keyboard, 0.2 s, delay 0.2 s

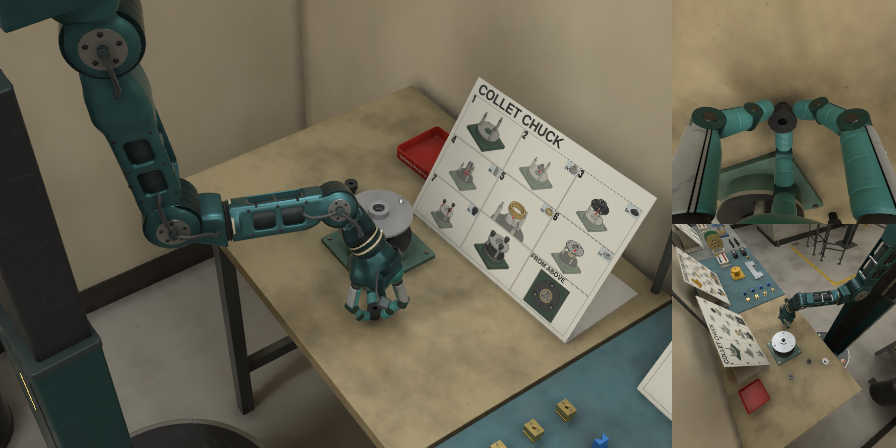R 52 1237 1045, 0 100 0, -92 0 39, 22, tips 0 -20 152, 16 9 152, -16 10 152. Base. Camera 2101, -1 70 71, 100 1 0

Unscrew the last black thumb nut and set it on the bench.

> z6 thumb 0 -2 0 index 3 2 0 middle -2 2 0
